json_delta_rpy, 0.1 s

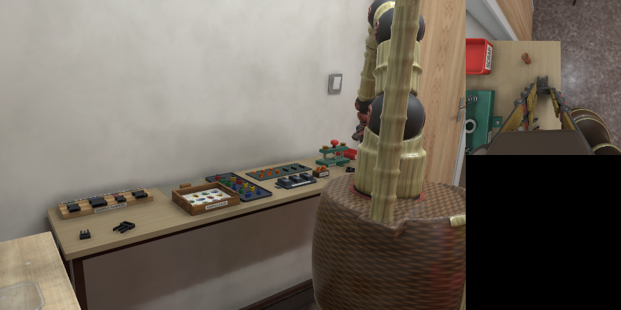R 302 -606 30, -7 -31 -95, -98 20 0, 31. Base. Camera -276 929 487, 64 -72 -27, -74 -67 1

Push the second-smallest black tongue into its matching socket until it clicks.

{"arm": {"position": {"x": 0.0, "y": 0.3, "z": 12.2}, "rotation": {"roll": 0.1, "pitch": 0.1, "yaw": 1.0}, "grip": 0.01}}
